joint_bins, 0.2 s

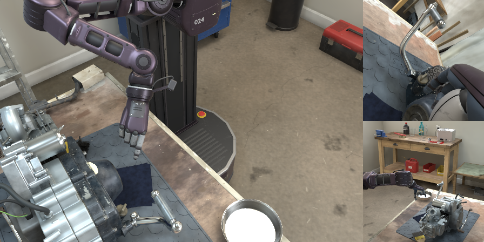R joints 22 107 -38 136 -136 74 -91, 345 -430 175, -5 -21 -98, 77 -63 10, 45, tips 12 0 104, 13 79 105, 5 36 62, -8 34 55, -18 33 50. Torso joints 572. Camera 843 -685 851, -53 42 -74, 63 77 -1

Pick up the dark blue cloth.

86 112 148 129 105 141 125 142 128 128 128 128 128 128 128 128 128 128 128 128 128 128 128 127
